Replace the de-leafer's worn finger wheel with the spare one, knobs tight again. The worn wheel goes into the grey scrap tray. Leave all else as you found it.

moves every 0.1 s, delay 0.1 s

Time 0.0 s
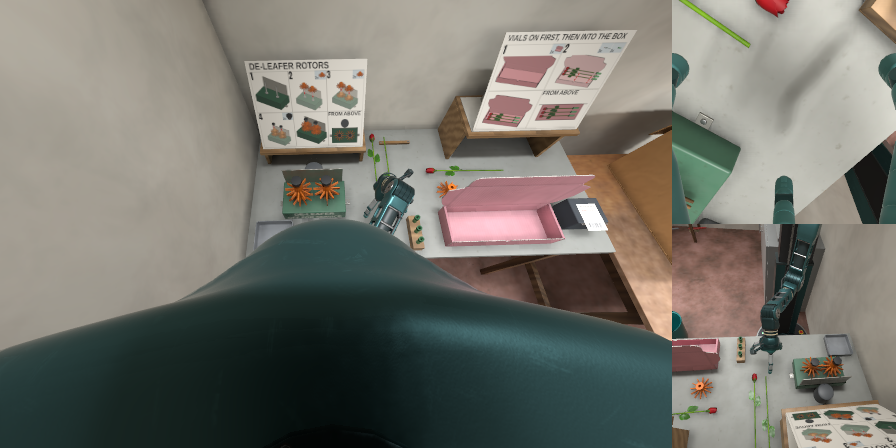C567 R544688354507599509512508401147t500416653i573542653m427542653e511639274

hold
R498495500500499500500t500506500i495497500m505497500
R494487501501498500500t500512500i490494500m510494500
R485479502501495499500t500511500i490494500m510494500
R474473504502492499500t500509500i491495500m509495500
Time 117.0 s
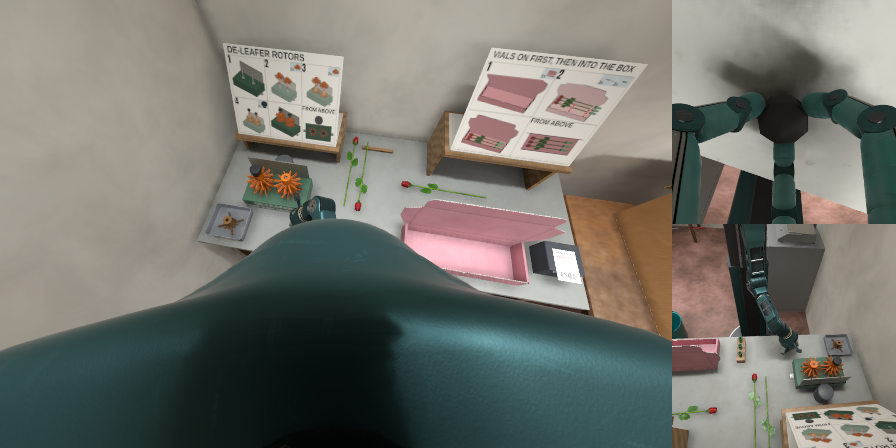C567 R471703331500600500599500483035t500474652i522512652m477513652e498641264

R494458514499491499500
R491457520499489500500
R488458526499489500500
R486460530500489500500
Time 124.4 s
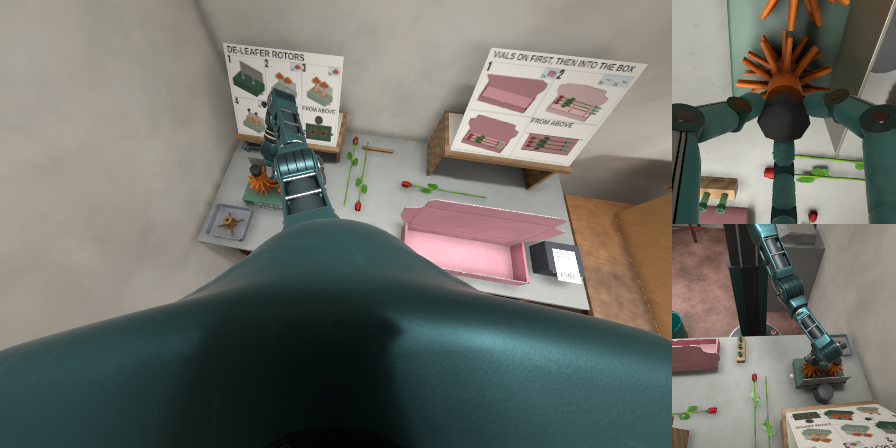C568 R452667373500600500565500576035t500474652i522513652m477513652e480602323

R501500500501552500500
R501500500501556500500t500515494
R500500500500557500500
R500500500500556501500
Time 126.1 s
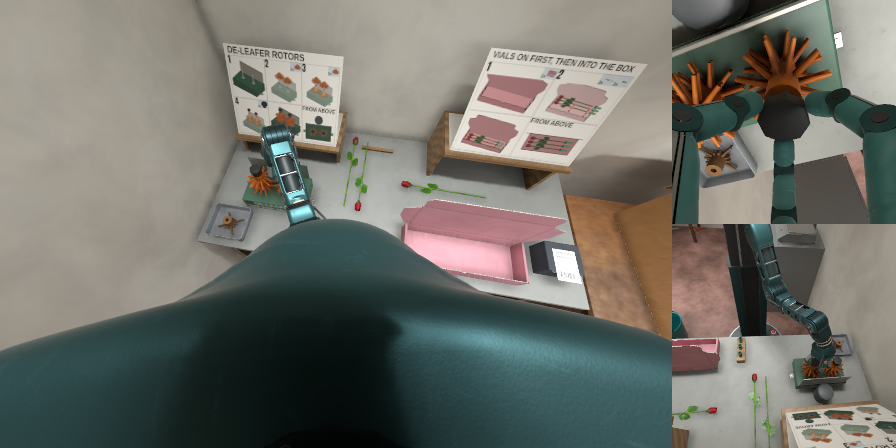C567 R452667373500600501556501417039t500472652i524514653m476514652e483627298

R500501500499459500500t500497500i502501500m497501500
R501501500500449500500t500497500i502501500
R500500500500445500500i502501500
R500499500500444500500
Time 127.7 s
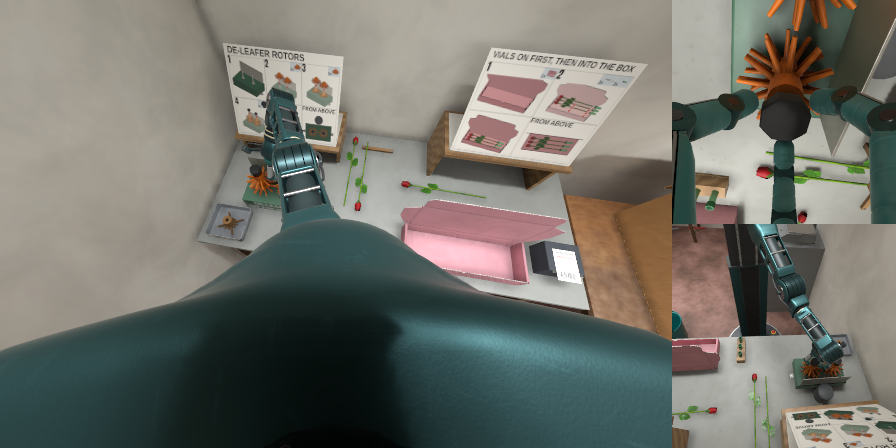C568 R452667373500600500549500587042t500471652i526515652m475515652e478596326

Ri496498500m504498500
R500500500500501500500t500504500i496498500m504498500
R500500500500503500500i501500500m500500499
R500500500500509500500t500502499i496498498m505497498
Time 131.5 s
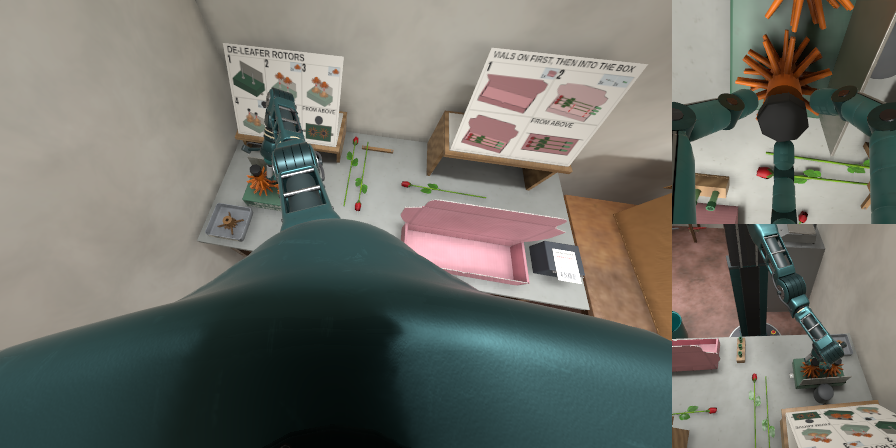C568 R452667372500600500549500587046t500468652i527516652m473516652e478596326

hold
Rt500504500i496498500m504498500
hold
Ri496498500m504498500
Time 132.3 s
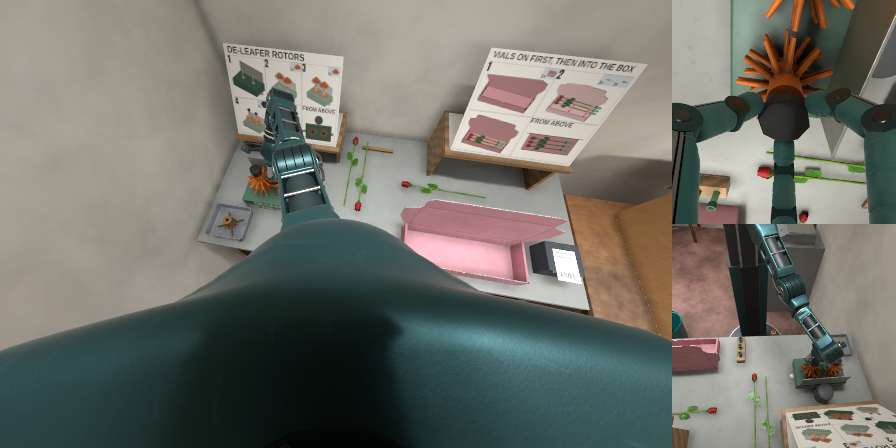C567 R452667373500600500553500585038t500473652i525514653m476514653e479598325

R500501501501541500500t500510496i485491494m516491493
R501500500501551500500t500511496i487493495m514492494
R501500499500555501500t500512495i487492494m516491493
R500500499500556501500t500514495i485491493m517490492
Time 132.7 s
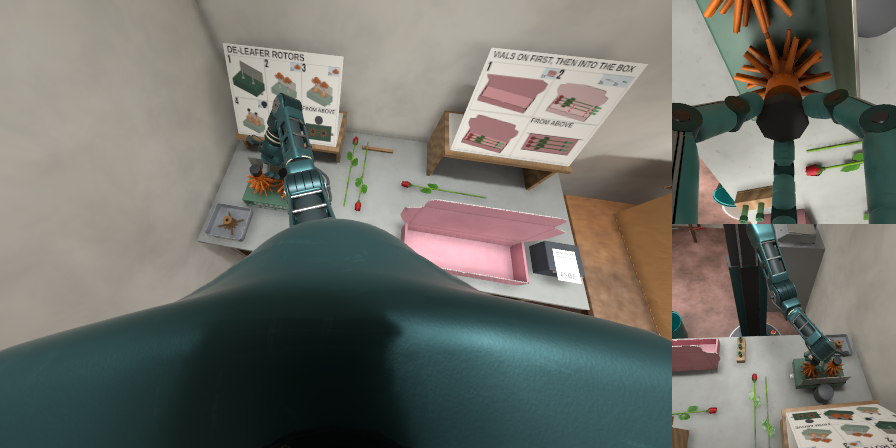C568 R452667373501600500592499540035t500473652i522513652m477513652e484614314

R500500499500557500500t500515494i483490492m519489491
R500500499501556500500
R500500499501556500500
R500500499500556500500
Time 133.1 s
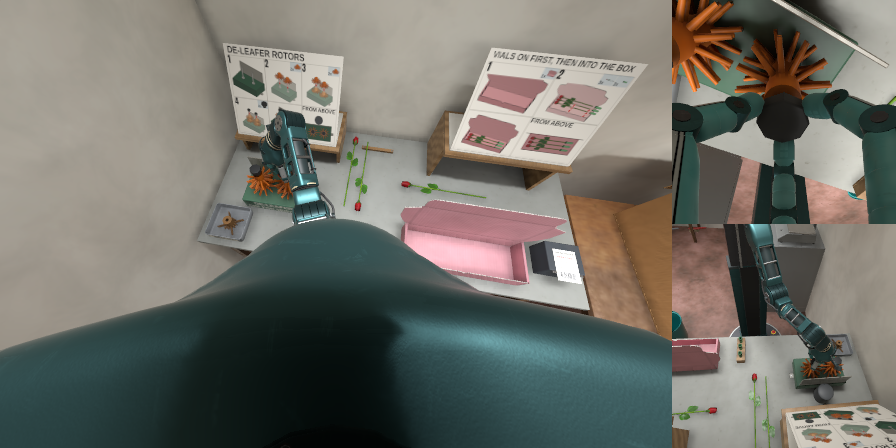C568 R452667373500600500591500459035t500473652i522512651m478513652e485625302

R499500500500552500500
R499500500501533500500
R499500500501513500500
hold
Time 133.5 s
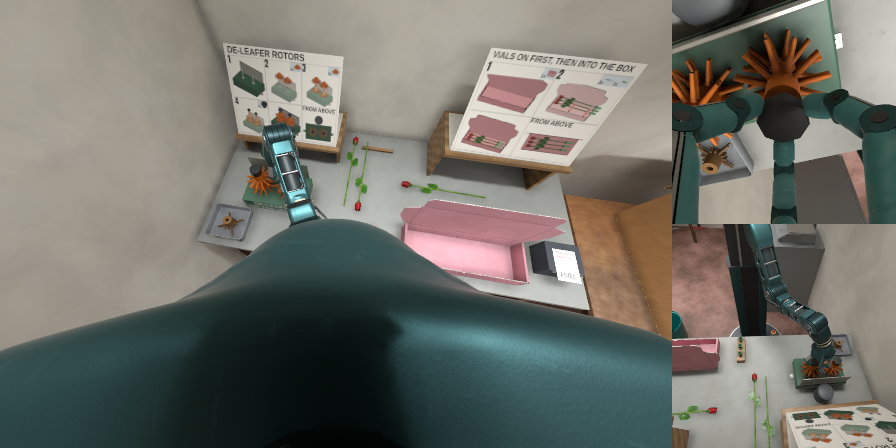C567 R452667373499600500552500414035t500474652i522513651m478513652e483627298

hold
Rt500511496i487492495m514491494
R499500500500499499500t500504499i496497499m505497499
R500500500500496500500t500499500i501500500m499500500
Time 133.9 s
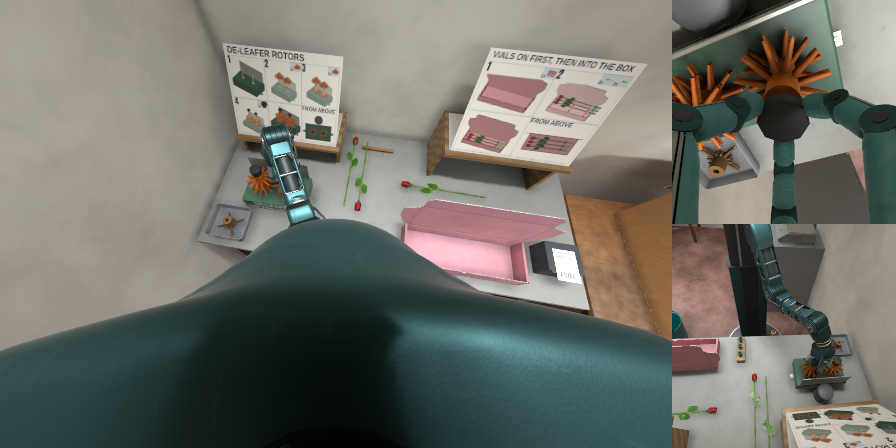C567 R452667373500600500551500414036t500473652i522513652m477513652e482627298

R500500500500491500500t500499500
R500501500500475500500t500498499i501501499m499501499
R500501500500458500500t500498500i501501500m498501500
R501500500500449500500t500498500i501501500m498501500
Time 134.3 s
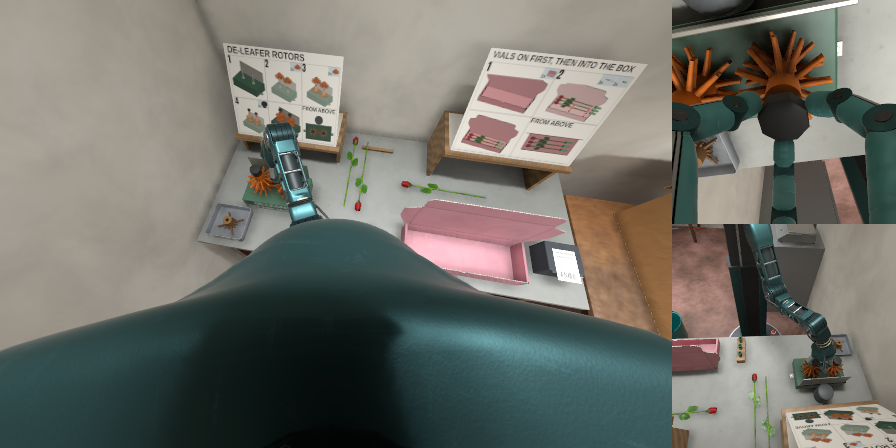C567 R452667373500600500578500438040t500471652i525514652m476514652e485626301

R500499501500445500500
R500500501499444500500
R500500501499444500500i501501500m499501500
R500500501500444500500
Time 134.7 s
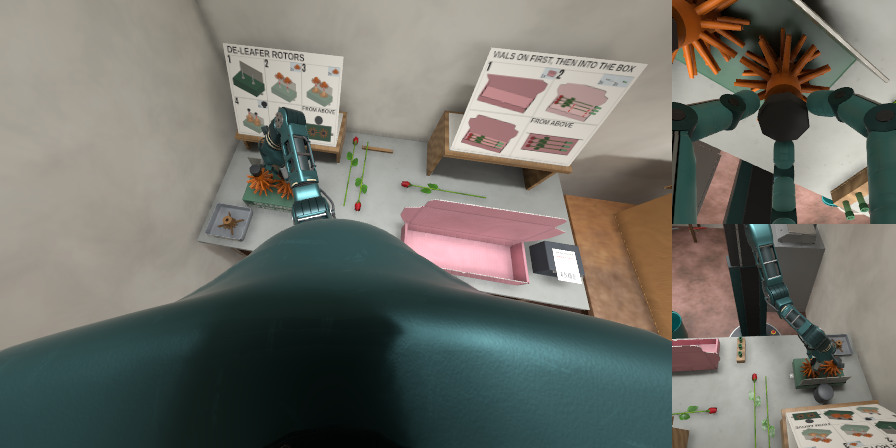C568 R452667373501600500599499515043t500470652i525515652m474515652e485617312

R500499501500445501500t500499500i502501500m499501500
R500499500499449500500
R499499500499453500500
R499499500500465500500
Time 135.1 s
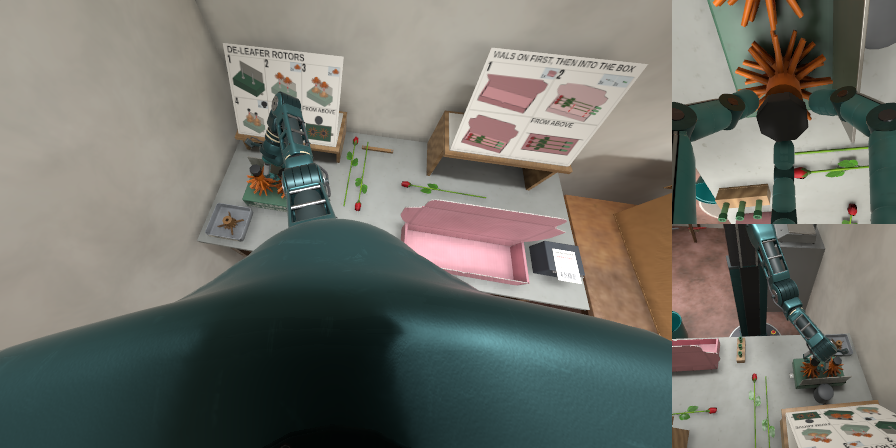C568 R452667373500600500556500583045t500469652i527516652m473516652e480600324

R500499499500483500500
hold
hold
hold
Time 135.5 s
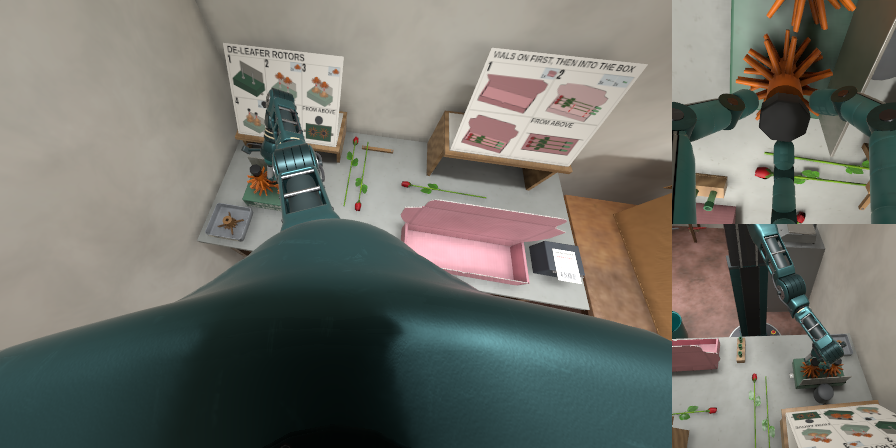C567 R452667373500600500549500587046t500469652i527516652m473516652e478596326

Rt500504500i496498500m504498500
hold
Rt500504500m504498500
R500501500500501500500t500504500i496498500m504498500
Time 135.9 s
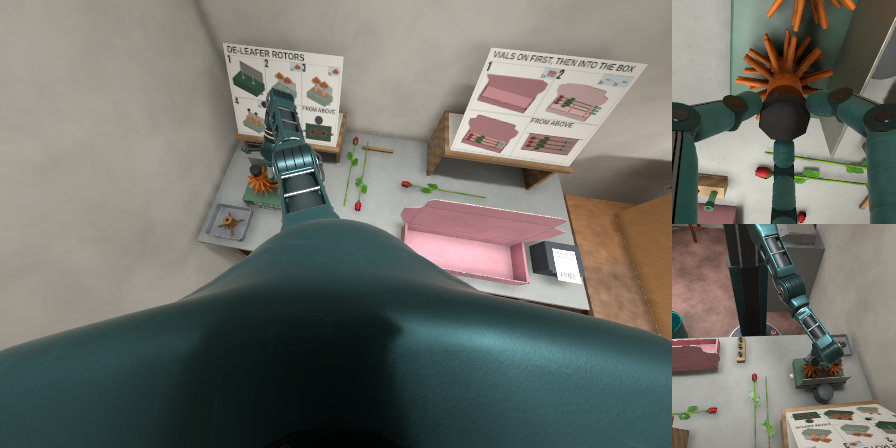C568 R452667373500600500549500587039t500472652i524514652m476514652e478596326

R500501500500504500500t500501500i497498499m503498499
R500500500500509500500t500507498i490494496m510494496
R500501500500525500500t500512495i484491492m517490492
R500501500500541500500t500515494i482489491m519489491
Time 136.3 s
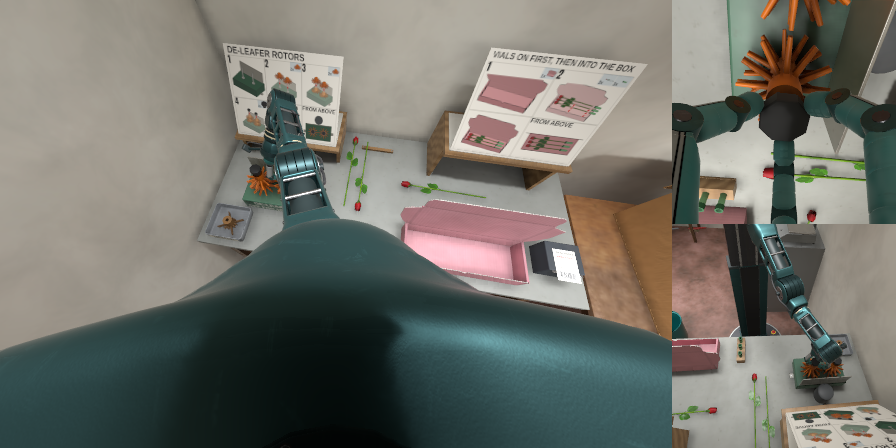C568 R452667373501600500564500577035t500474652i522513652m477513652e480601323

R500500500500551500500t500514494
R500500500501555501500
R500500500501556501500
R500500500500556500500
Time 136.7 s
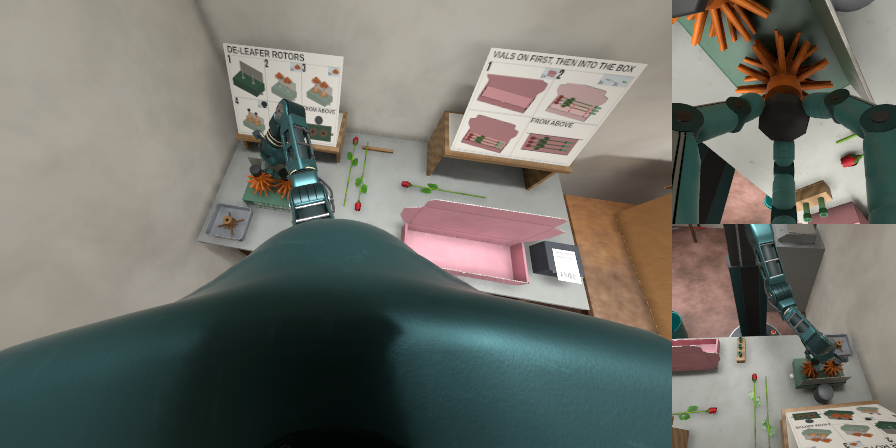C567 R452667373500600500600500509035t500474652i522513652m478513652e485618311

R500500500500556500500
R500500500501556500500
R500500499501556500500
R500500500501553500500
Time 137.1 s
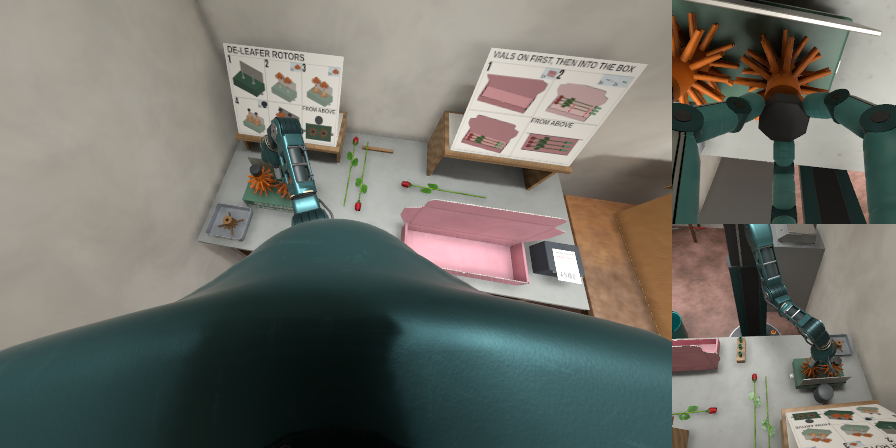C567 R452667373500600500574500433035t500474652i522513652m478513652e484626300

R500500500501533500500
R500500500501512500500
R500500500500502500500
hold
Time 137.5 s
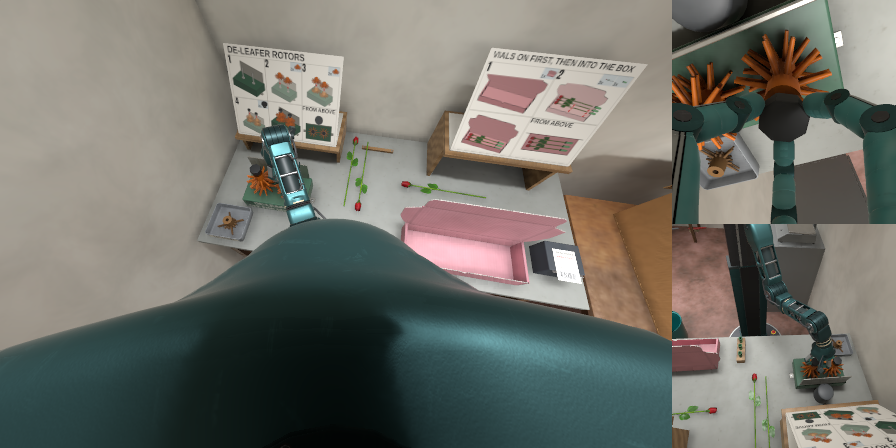C567 R452667373500600500551500414035t500474652i522513652m478513652e483627298

Rt500510496i487492495m514492494
Rt500503499i496497499m505497499
R500500500500499500500t500499500i501500500m499500500
R500500500500497500500t500499500
R500500500500491500500t500499500i501501500m499501500
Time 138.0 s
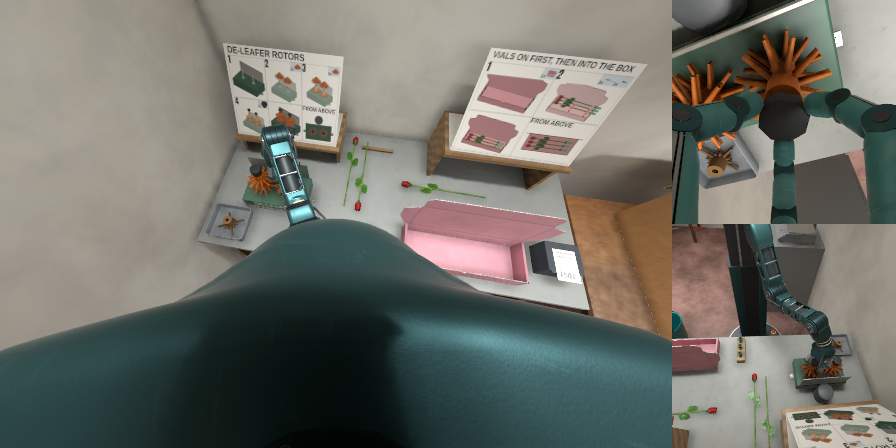C567 R452667373500600500553500415038t500472652i524514652m476514653e483627298

R500500500500475500500t500498500i502501500m498501500
R500500500499459500500t500498500
R501500500499449500500t500498500
R500500501500445500500i501501500m498501500
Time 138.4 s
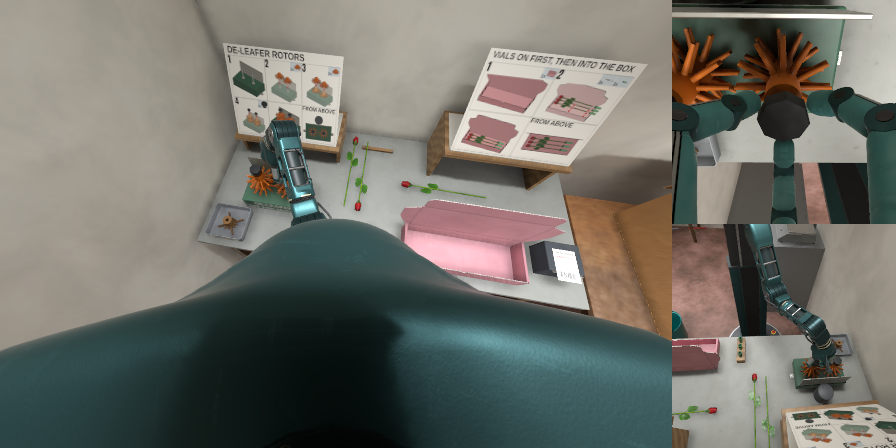C567 R452667373501600499589499454042t500470652i526515652m475515653e485624303

R500500501500444500500t500499500
R500500501500444501500t500499500i501501500
R500500501500444501500
R500499500500445500500
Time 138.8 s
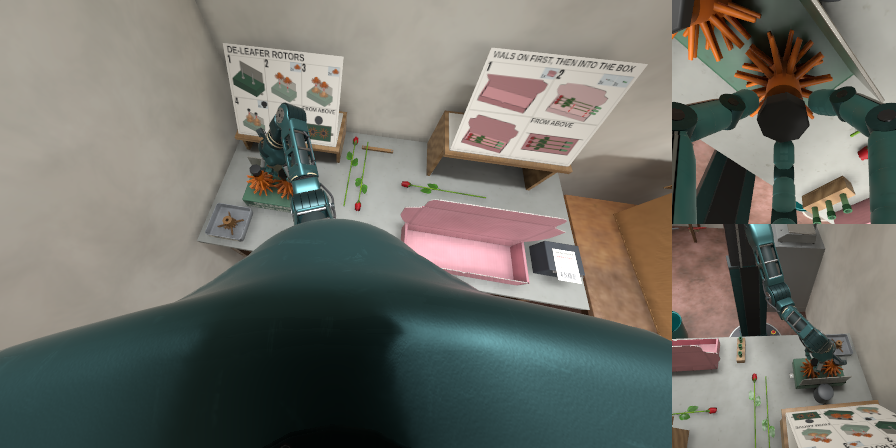C568 R452667373500600501594500534045t500469652i527515652m473516653e484614315

R500499500499449500500
R499499501499453500500
R499499500500465500500i501500500
R500500499500483500500
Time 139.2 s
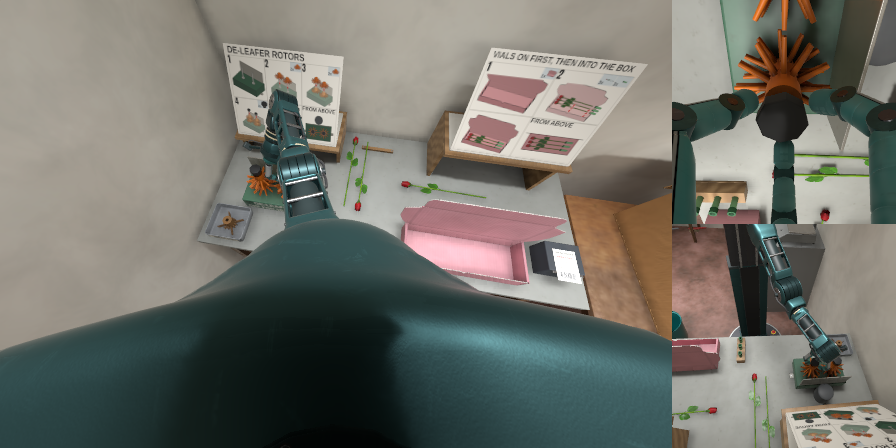C568 R452667373500600500552500585045t500469652i527516652m473516653e479597325

Rm499500500
hold
R500499500
hold
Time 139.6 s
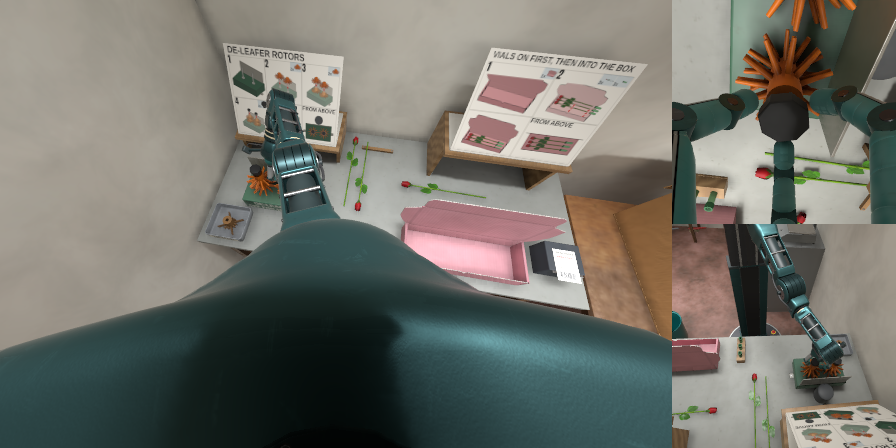C567 R452667373500600500549500587046t500469652i527516652m473516653e478596326

hold
Rt500504500i496498500m505497500
R500501500
Rt500504500i496498500m505497500
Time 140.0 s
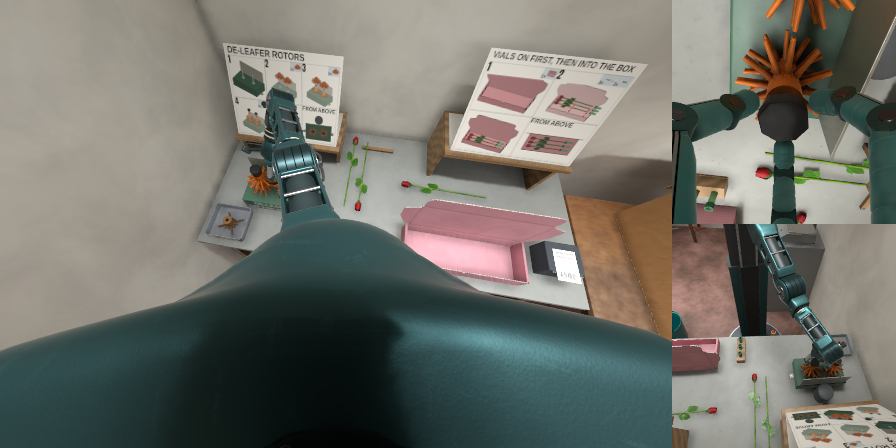C568 R452667373500600500549500587040t500472652i525514652m475514653e478596326

R500500500500501500500t500504500i496498500m502499500
R500500500500503500500t500499500i496498500m500500499
R500500500500509500500t500503499i496498499m506497498
R500500500500525500500t500509496i490494495m513492494
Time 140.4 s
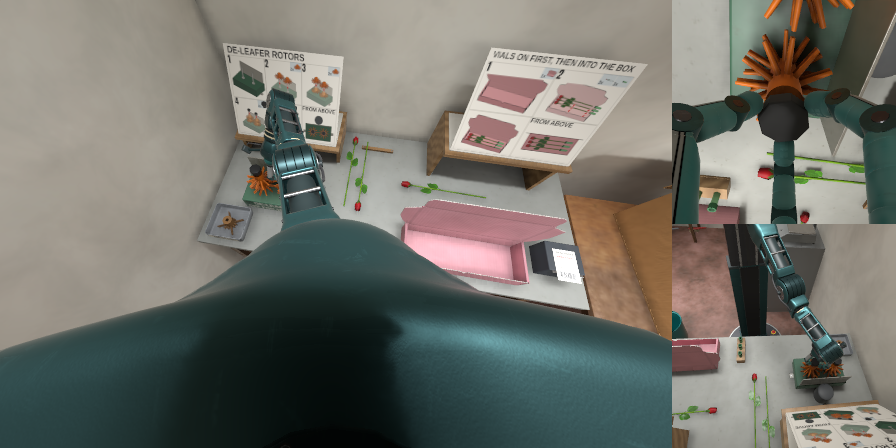C568 R452667373500600500555500584038t500472652i523513653m476514653e479598325

R501501500500541500500t500512496i487493494m516491494
R501500500500551500500i487493494m516490493
R501500499500555500500t500511496
R500500499501556500500t500513495i486492493m517490492
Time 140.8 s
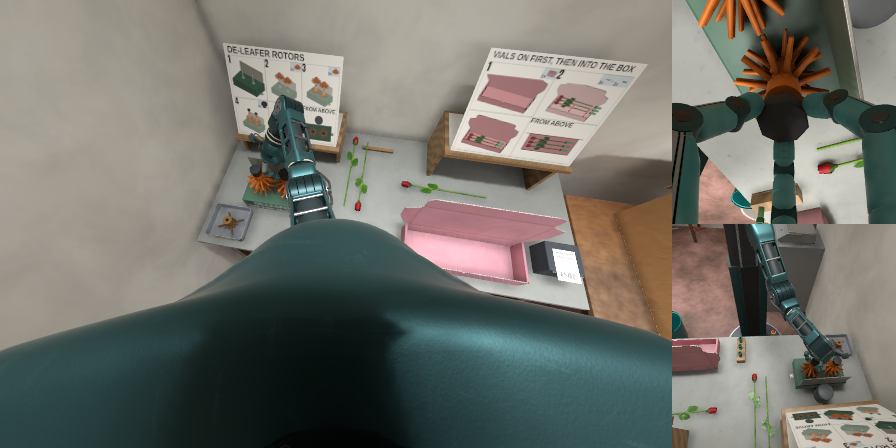C568 R452667373501600500596499530035t500474652i522513652m477513652e484614315

R500500499501556500500t500514495i484491492m519489491
R500500499501556501500t500515494i483490491m520488490
R500500499501556500500
R500500499500557500500
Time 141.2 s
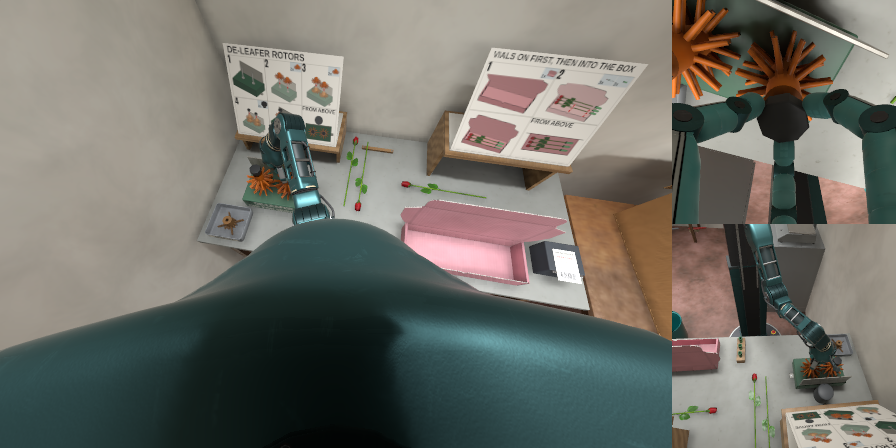C568 R452667373500600499581500441035t500474652i522513652m478513652e485625302

R500500499501553500500
R500499500501533500500
R499499500501512499500
hold
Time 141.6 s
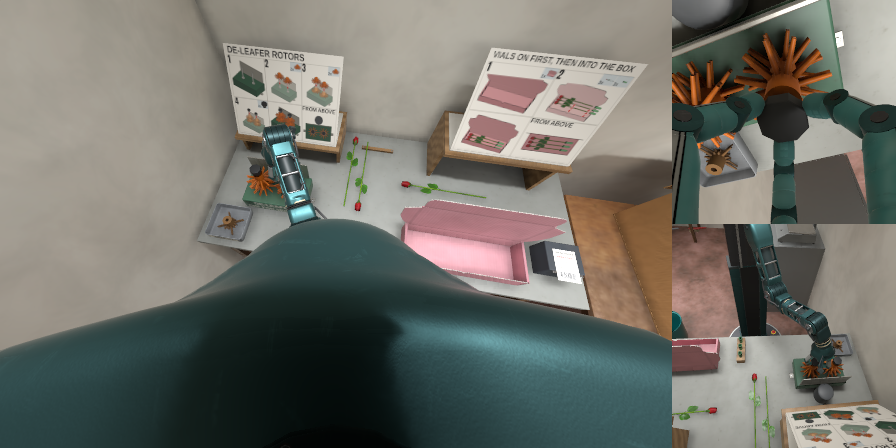C568 R452667373499600500551500414035t500474652i522513652m477513652e483627298

Rt500513495i485491493m518489492
Rt500510496i488493495m514491494
Rt500504499i496498498m505497498
Rt500499500i501500500m499500500
R500500500500497500500t500499500
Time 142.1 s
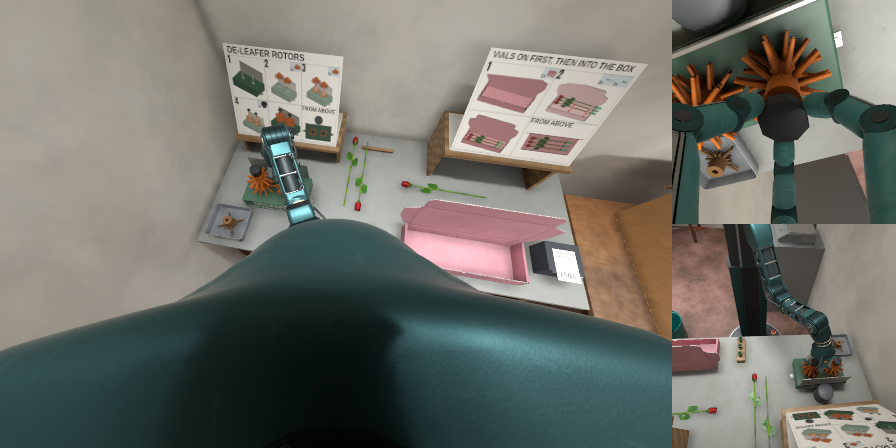C568 R451667373500600500552500415038t500473652i524514652m476514653e483627298

R500500500500491500500t500498500i501501500m499501500
R500500500500475500500t500498500i501501500m498501500
R501500500499459500500t500497500i502501500m497501500
R501501500499449500500t500498500
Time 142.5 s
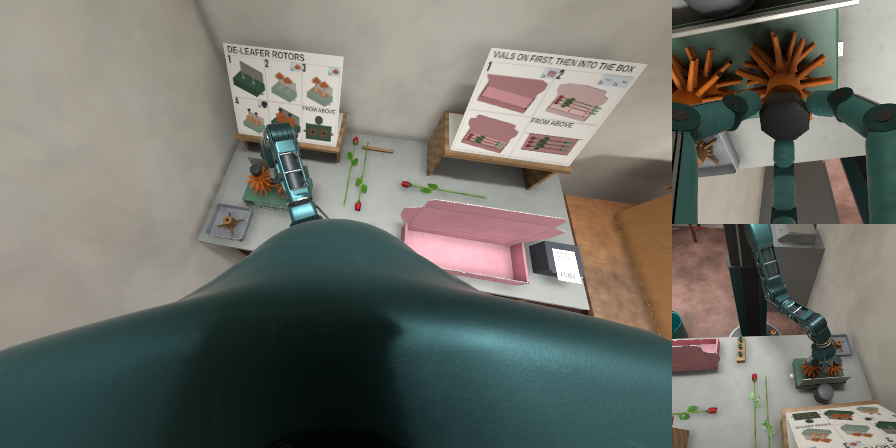C567 R452667373500600500578500437042t500470652i525515652m474515653e484626301

R500500501500445500500
R500500501500444500500i501501500
R501500501500444500500t500499500
R500500500500444501500i501501500
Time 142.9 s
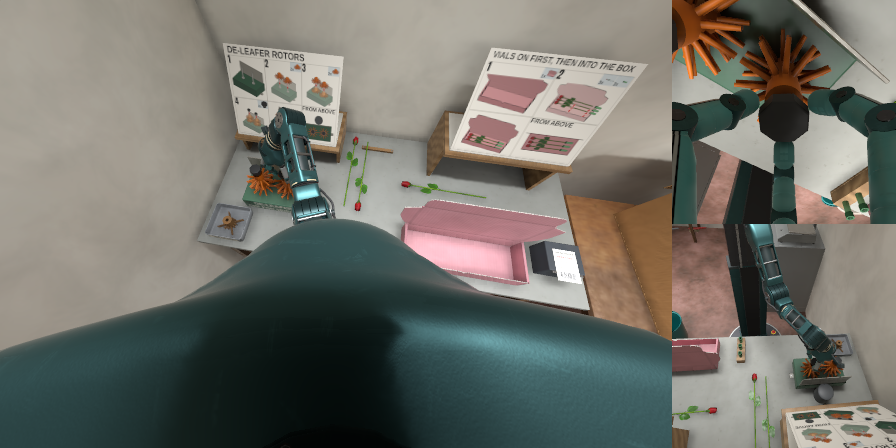C568 R452667373501600500599499514045t500469652i527515652m473516653e485617311

R500499500499445501500m499500500
R500499500499449500500
R499499501500453500500
R499500500500465500500
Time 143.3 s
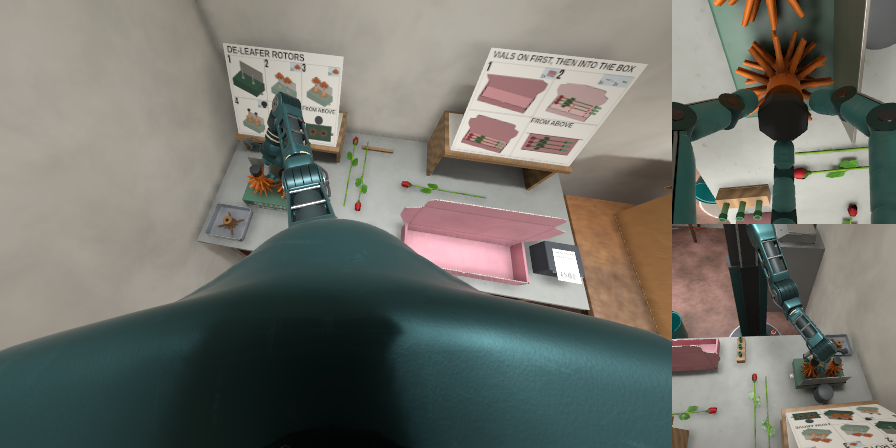C568 R452667373500600500561500579046t500468652i527516652m473516653e480601323

R500499499500483500500
hold
hold
hold
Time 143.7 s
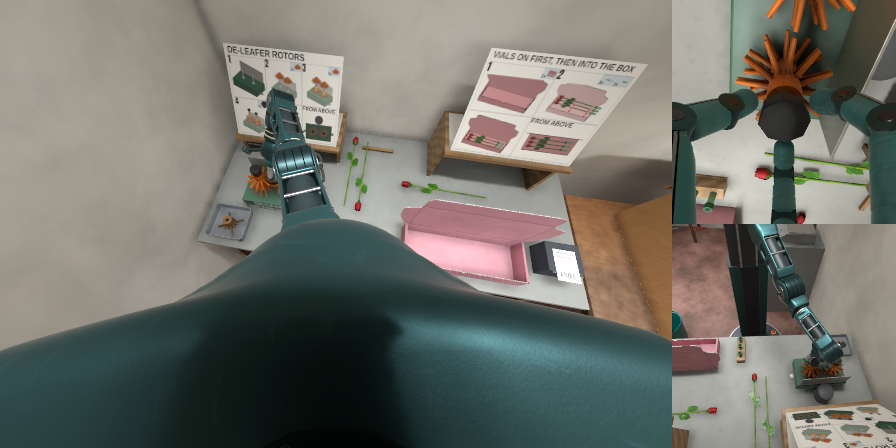C567 R452667373500600500549500587046t500468652i527516652m473516653e478596326

Rt500505500i496497500m505497500
hold
Rt500505500i496497500m505497500
R500500500500501500500t500505500i495497500m505497500
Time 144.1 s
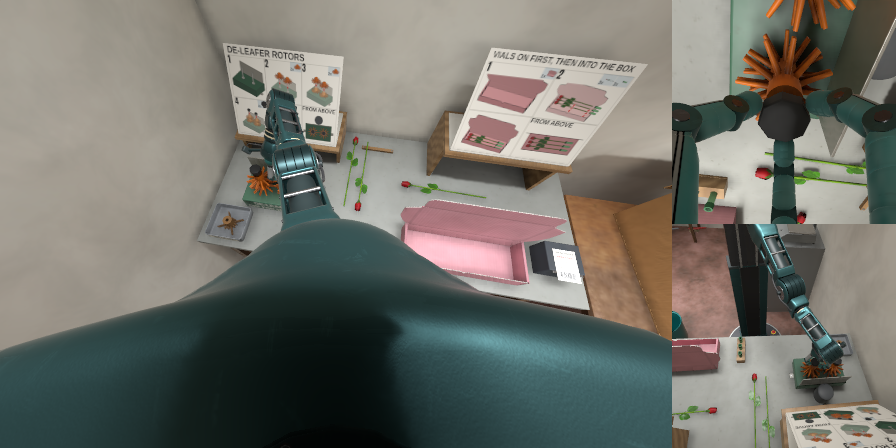C568 R452667373500600500549500587038t500472653i524514653m476514653e478596326

R500500500500504500500t500503499i495497498m506497498
R500501500500509500500t500509496i488493494m513493493
R500501500500525500500t500515493i481489490m519489489
R500501500500541500500m520489490
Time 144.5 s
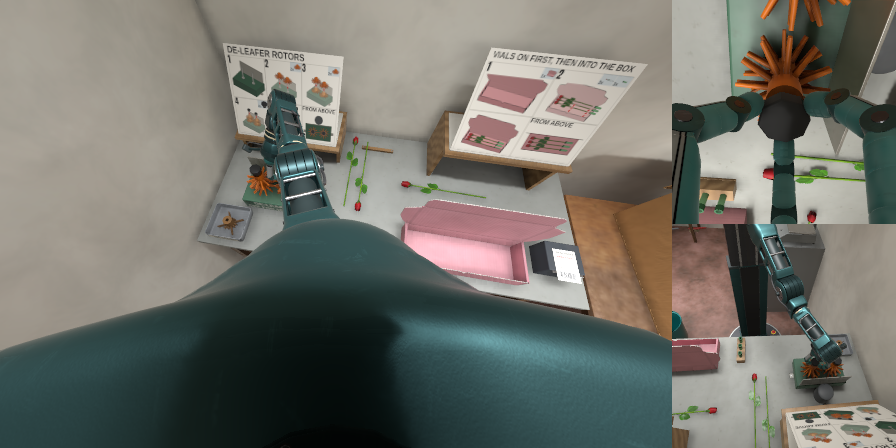C568 R452667373500600500564500577035t500474652i522513652m478513652e480602323

R500500500500551500500
R500500500500555500500
R500500500500556500500
R500500500501556500500
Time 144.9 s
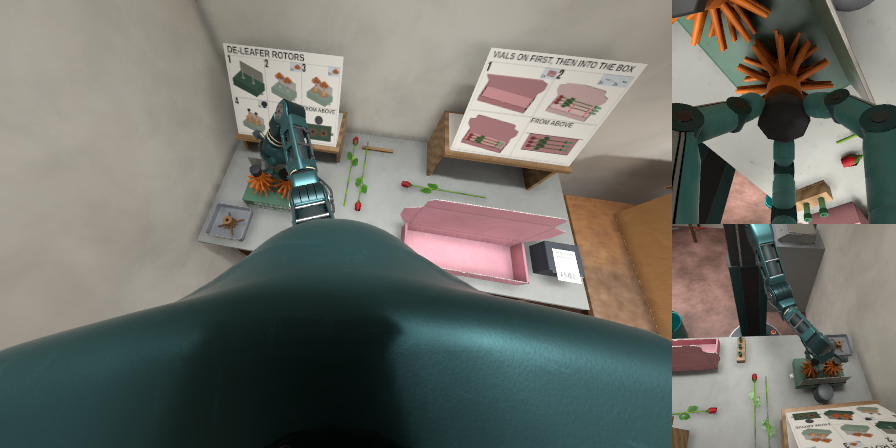C567 R452667373501600499600499509035t500474652i522513652m478513652e485617311

R500500500501556500500
R500500500501556500500
R500500500500556500500
R500500500500552500500
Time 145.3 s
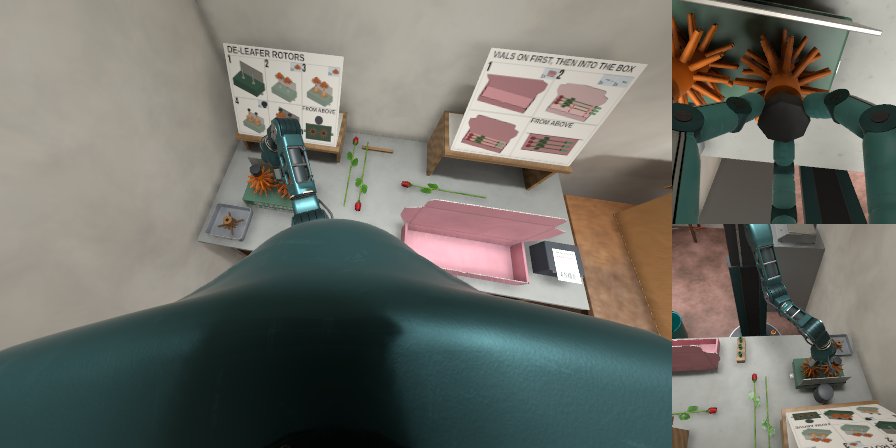C567 R452667373500600499574499433035t500474652i522513652m478513652e484626301

R500499500501533501500
R500499500501513500500
hold
hold
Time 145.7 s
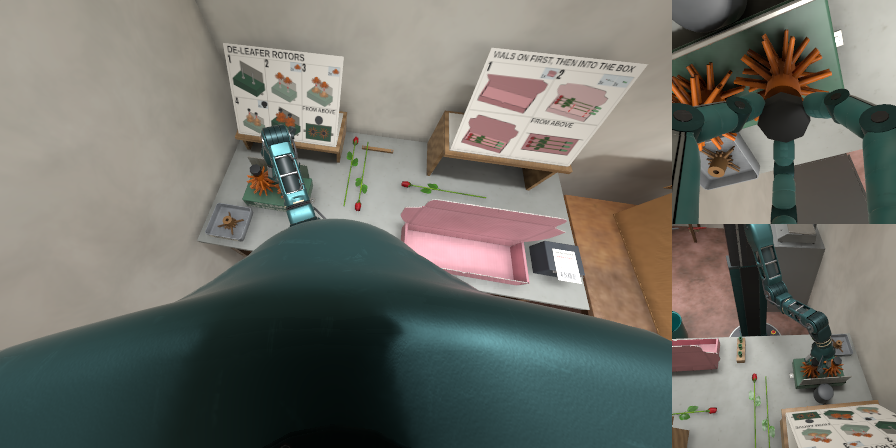C568 R452667373500600500551500414035t500474652i522513652m478513652e483627298

R500499500500499500500t500511496i486492494m514491494
Rt500504499i495497498m505497498
R500500500500497500500t500499500i501500500m499500500
R500500500500491500500t500499500
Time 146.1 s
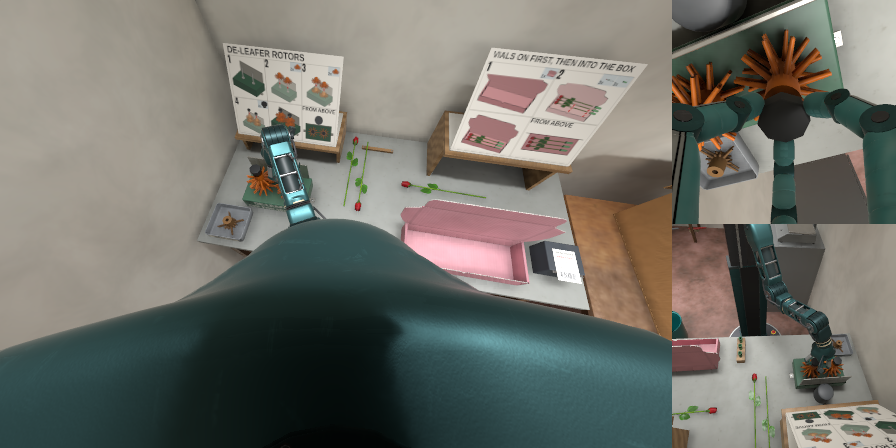C567 R452667373500600500554500416038t500473652i524514652m476514653e483627298

R500500500500475500500t500498500i501501500m499501500
R500500500499458500500t500498500i502501500m498501500
R501501500499449500500t500497500i502501500m498501500
R501500501500445500500
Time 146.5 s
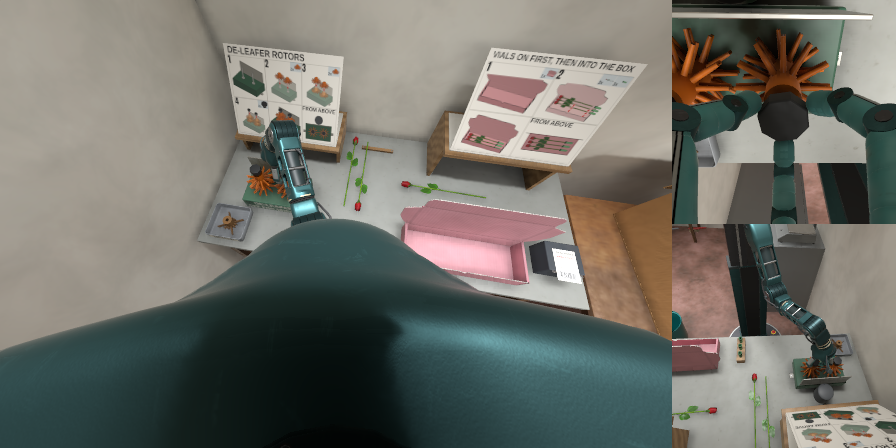C567 R452667373501600500589499454042t500470652i525515652m475515653e485624303

R500500500500444500500i501501500m498501500
R500500500500444501500i501501500
R500500501499444501500
R500499501499445500500
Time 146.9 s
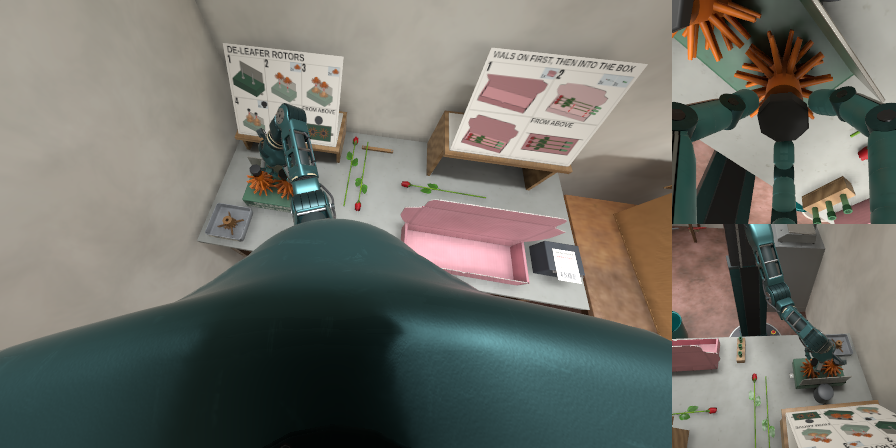C567 R452668373500600500594500534045t500469652i527515652m473516653e484614315

R499499500500449500500t500499500
R499500500500454500500
R499499500499465500500
R500498499499482500500
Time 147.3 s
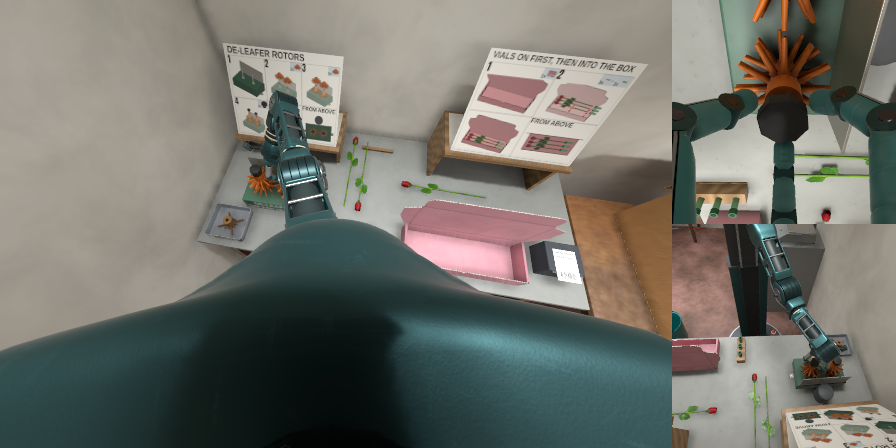C568 R452667373500600500553500585046t500468652i527516652m473516653e479597325

R500500499
hold
hold
Rt500505500i496498500m505497500
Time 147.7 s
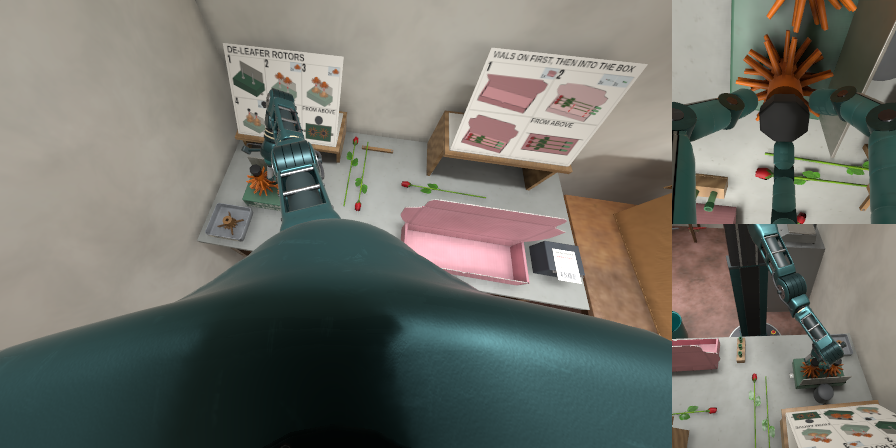C567 R452667373500600500549500587046t500468652i527516652m473516653e478595327

hold
Rt500505500i496498500m505497500
R500500500500501500500t500505500i496498500m501500500
R500500500500504500500t500502499i497498499m504497498
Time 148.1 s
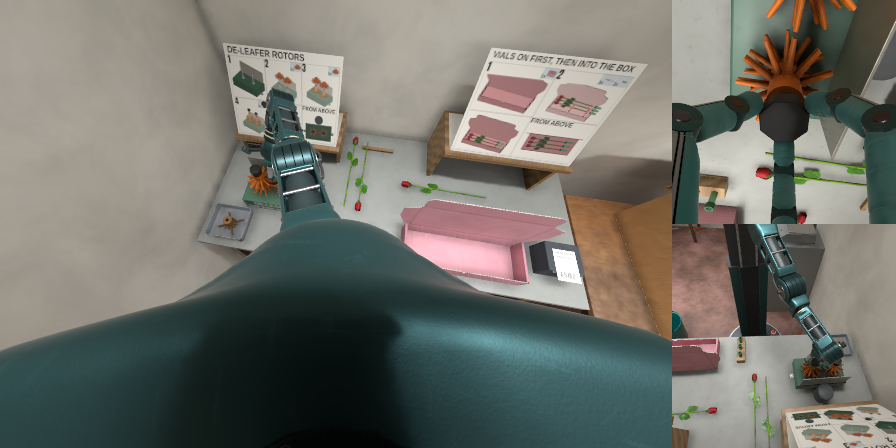C567 R452667373500600500549500587038t500473653i524514653m476514653e478595326

R500500500500509500500t500508497i490494496m512493495
R501501500500525500500t500511495i486492493m516491492
R501501501501541500500m515491493
R501500500501551500500t500511496i486492494m515491493
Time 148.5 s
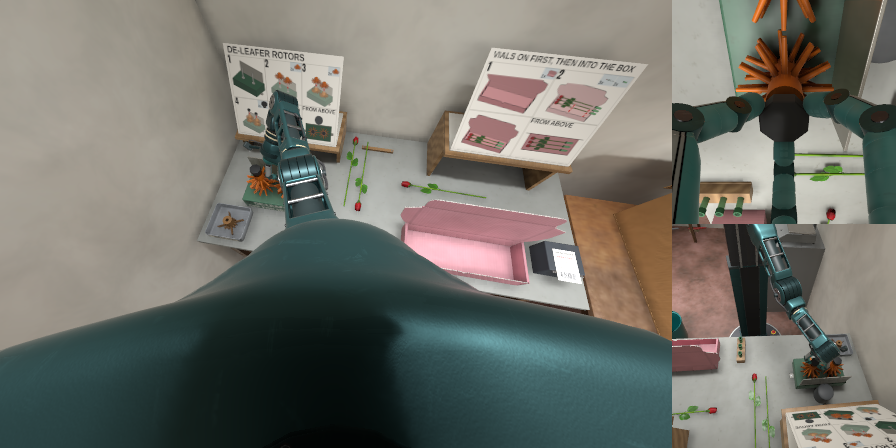C568 R452667373501600500576500565035t500474652i522513652m477513652e482606320

R501500500501555500500t500512495i485491493m517490492
R500500500500556501500t500514494i483490491m519489491
R501500500500557501500i482489491
R501500500501556500500t500514494
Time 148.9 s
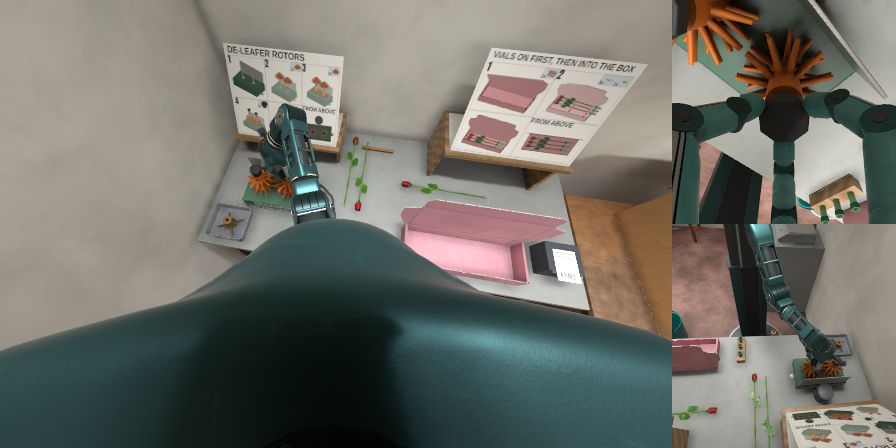C568 R452667373500600499599500489035t500474652i522513652m478513652e485620308

R500500500501556499500
R500500499501556500500
R500499500501553500500
R500499500501533500500
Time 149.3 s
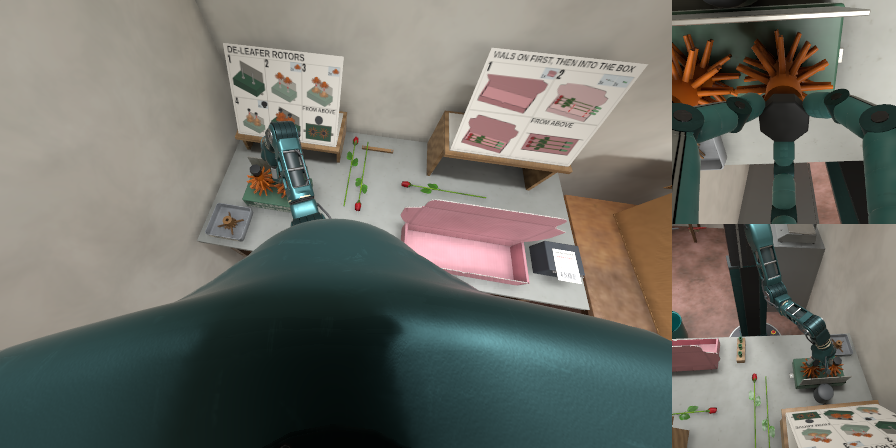C568 R452667373500600500560500420035t500474652i522513652m478513652e483627299

R500499500501513500500
Rt500512496i485491493m516490493
Rt500510496i487493494m514492494
Rt500507497i490495496m510494496
Rt500503499i497498499m504498499
